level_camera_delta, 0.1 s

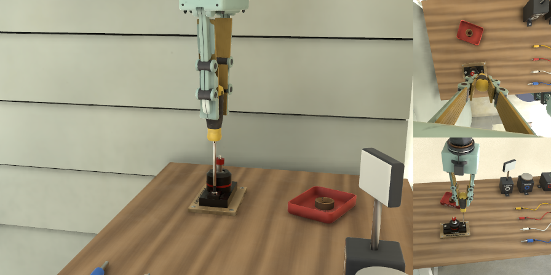R 15 180 946, 0 100 0, -44 0 -90, 30. Camera 1234, 0 25 97, 100 0 0

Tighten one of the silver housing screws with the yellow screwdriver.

R500501500500500500491
